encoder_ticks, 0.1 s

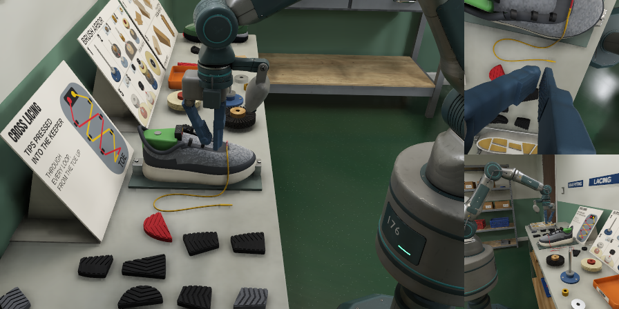R joints 12 28 88 -1 64 -77, 599 -126 1008, 1 -1 -100, -90 43 -1, 4. Torso joints 118. Base. Camera 849 650 1502, -29 -79 -54, -94 34 2
2187,2363,3051,2039,2771,1176,4,118,0,0,2048

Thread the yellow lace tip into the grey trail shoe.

2171,2372,3088,2043,2723,1158,7,118,0,0,2048
